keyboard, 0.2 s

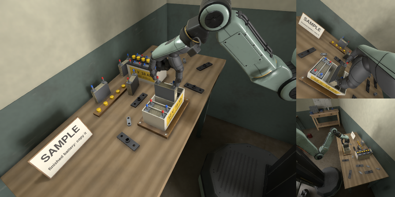R 29 366 467, -1 100 0, -86 -1 50, 45, tips 19 13 149, 20 99 150, 8 54 76, -14 51 67. Base. Camera 539, -6 70 71, 100 9 0

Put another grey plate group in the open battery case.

> f5 x15
